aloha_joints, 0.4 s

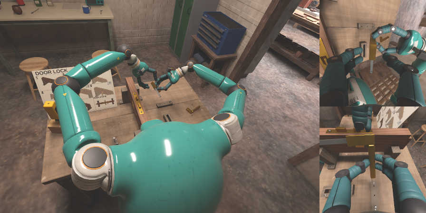R joints 58 68 -44 95 125 -61 26, 489 -152 214, 7 81 -58, 100 -3 8, 8, tips 0 -14 145, 12 11 146, -12 11 146. L joints 97 36 -67 81 -65 67 -27, 472 -97 275, -10 -58 -81, 4 -81 58, 45, tips 0 32 145, 12 -31 147, -12 -31 146. Torso joints 483. Base. Camera -170 162 856, 58 -31 -75, -35 -93 11
[1.700, 0.629, -1.174, 1.411, -1.137, 1.171, -0.473, 0.36, 0.000, 0.032, 0.145, 0.012, -0.031, 0.147, -0.012, -0.031, 0.146, 1.007, 1.179, -0.760, 1.666, 2.174, -1.061, 0.447, 0.06, 0.000, -0.014, 0.145, 0.012, 0.011, 0.146, -0.012, 0.011, 0.146, 0.483, 0.000, 0.000, 0.000]

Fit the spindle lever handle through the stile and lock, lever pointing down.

[1.687, 0.587, -1.192, 1.389, -1.164, 1.145, -0.480, 0.36, 0.000, 0.032, 0.145, 0.012, -0.031, 0.147, -0.012, -0.031, 0.146, 1.006, 1.179, -0.760, 1.665, 2.176, -1.062, 0.447, 0.00, 0.000, 0.008, 0.133, 0.012, -0.006, 0.138, -0.012, -0.006, 0.138, 0.483, 0.000, 0.000, 0.000]
